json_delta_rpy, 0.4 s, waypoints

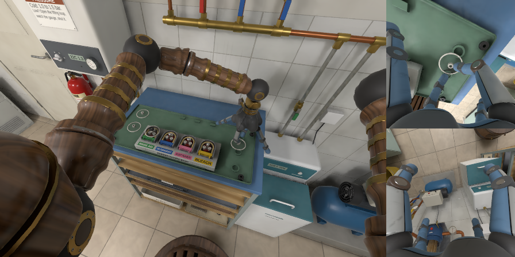R 516 -706 259, 0 0 -100, 84 54 0, 195, tips 0 -110 179, 109 0 179, 0 109 179, -109 0 179. L 665 -43 69, -1 0 -100, 93 -38 -1, 26, tips 0 23 179, 139 0 164, 0 -22 179, -140 0 163. Base. Camera 113 23 708, 63 21 -75, 32 -95 0

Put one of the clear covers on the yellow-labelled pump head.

{"right": {"position": {"x": -0.1, "y": 0.1, "z": 0.0}, "rotation": {"roll": -0.1, "pitch": 0.0, "yaw": 0.0}, "middle": {"middle_x": 0.0, "middle_y": -0.1, "middle_z": 0.0}}, "left": {"position": {"x": 0.0, "y": -0.3, "z": -11.9}, "rotation": {"roll": 0.2, "pitch": -0.4, "yaw": -0.5}, "thumb": {"thumb_x": 0.0, "thumb_y": 0.1, "thumb_z": 0.0}, "index": {"index_x": 6.8, "index_y": 0.0, "index_z": -6.7}, "middle": {"middle_x": 0.0, "middle_y": -0.4, "middle_z": 0.2}, "ring": {"ring_x": -6.9, "ring_y": 0.0, "ring_z": -5.6}}}
